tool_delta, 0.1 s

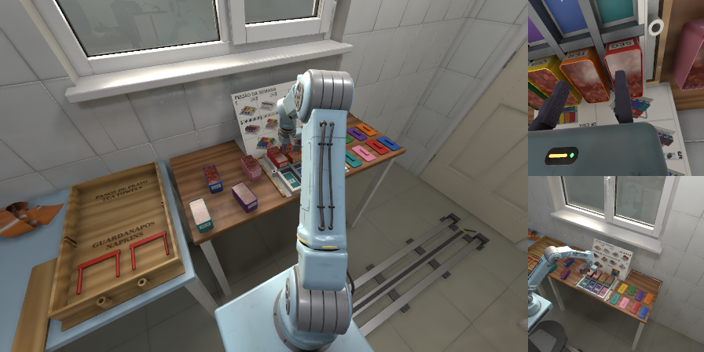R 90 551 677, -1 100 -1, -89 -1 -46, 64. Base. Camera 661, 0 72 69, 100 0 0

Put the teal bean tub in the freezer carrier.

R511550501500500500500 B500500500
